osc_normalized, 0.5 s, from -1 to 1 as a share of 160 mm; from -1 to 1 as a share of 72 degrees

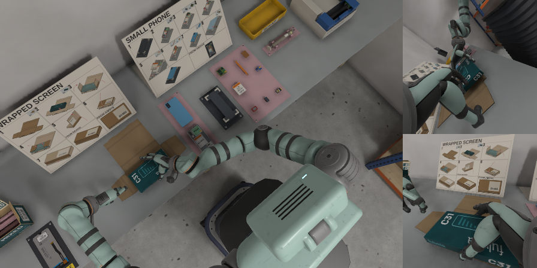R 500 171 826, 6 70 -71, 99 -12 -3, 81, tips -3 -2 102, 20 105 96, 3 91 104. L 515 319 830, -2 -21 -98, 7 97 -21, 35, tips 13 -6 94, 13 -72 95, 5 -36 62. Base. Camera 247 136 1984, 19 -17 -97, -69 -72 0

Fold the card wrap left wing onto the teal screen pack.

[0.002, 0.021, -0.019, -0.003, -0.001, 0.003, -0.79, 0.000, 0.000, 0.000, 0.000, 0.000, 0.000, 0.000, 0.000, 0.000, 0.000, 0.000, 0.000, 0.000, 0.000, 0.000, 0.12, 0.000, 0.000, 0.000, 0.000, 0.000, 0.000, 0.000, 0.000, 0.000, 0.000, 0.000, 0.000]
